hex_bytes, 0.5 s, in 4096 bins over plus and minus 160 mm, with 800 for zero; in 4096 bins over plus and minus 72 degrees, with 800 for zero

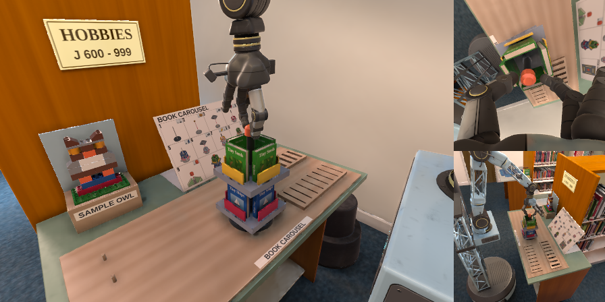R 51 192 546, 4 100 6, -27 -5 96, 43, tips 0 -34 175, 30 125 157, 0 32 178, -30 125 157. Camera 499, -2 43 90, 100 5 0

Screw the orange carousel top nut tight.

8047F58137DD84337AB78800800800800800800800800800800800800
